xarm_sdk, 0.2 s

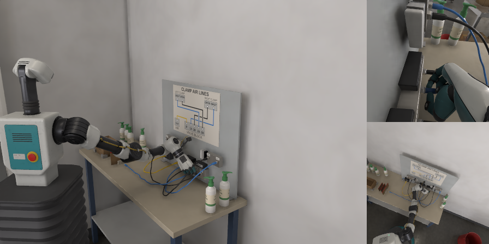R 430 -691 60, 28 -41 -87, -90 -42 -10, 0, tips 11 36 105, 19 56 108, 6 45 63, -10 43 56, -22 42 51. Base. Camera -1200 -728 809, 96 6 -26, 6 -100 0
arm.set_servo_cartesian([429.6, -690.9, 60.1, -173.6, -29.3, -68.5])
arm.set_gripper_position(0)
arm.move_thumb(10.7, 36.5, 105.0)
arm.move_index(19.0, 55.7, 107.9)
arm.move_middle(6.4, 44.9, 62.6)
arm.move_ring(-10.0, 43.2, 55.6)
arm.move_little(-21.8, 41.8, 50.8)
base.move(0.0, 0.0, 0.0)

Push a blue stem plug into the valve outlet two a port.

arm.set_servo_cartesian([433.6, -696.4, 62.8, -173.3, -29.6, -68.4])
arm.move_thumb(19.5, 54.3, 94.7)
arm.move_index(22.9, 36.2, 94.1)
arm.move_middle(6.3, 44.7, 62.8)
arm.move_ring(-9.9, 42.8, 55.5)
arm.move_little(-21.2, 41.1, 51.1)
base.move(0.0, -0.2, 0.0)
